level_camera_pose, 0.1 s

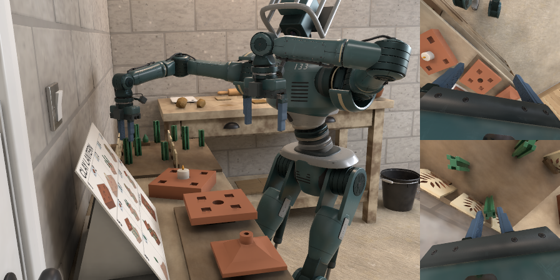R -322 363 1517, -1 100 0, 85 1 -52, 31. L 140 233 1101, 0 100 0, 65 0 -76, 110. Base. Camera 479, -1 24 97, 100 3 0
R419591629499600500585501448031 L535558525500600500565500424110 B500500500

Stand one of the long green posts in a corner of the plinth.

R419594629499600500585501448031
